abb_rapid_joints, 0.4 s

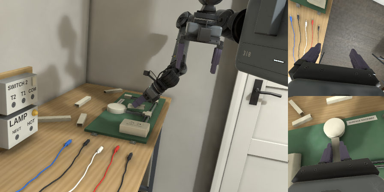R joints 15 93 -79 132 25 -59 -81, 329 -463 55, 59 -37 -72, -53 -85 -1, 25. L joints 128 11 -97 120 -69 31 -91, 319 -20 334, 1 -3 -100, -91 42 -2, 94. Torso joints 577. Base. Camera 731 614 451, -36 -89 -29, -93 34 12
T_ROB_R: MoveAbsJ [15.1,93.0,-79.1,132.0,24.5,-58.9,-81.2], vmax, fine, tool0;
T_ROB_R: g_MoveTo 24.9;
T_ROB_L: MoveAbsJ [127.7,10.7,-96.8,119.8,-69.1,30.9,-91.4], vmax, fine, tool0;
T_ROB_L: g_MoveTo 94.0;
Set_torso [577.2];
Set_base [0.0,0.0,0.0];

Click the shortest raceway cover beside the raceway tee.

T_ROB_R: MoveAbsJ [14.8,91.6,-79.2,130.5,25.4,-58.5,-82.1], vmax, fine, tool0;
T_ROB_R: g_MoveTo 17.2;
Set_base [0.2,-0.1,0.0];
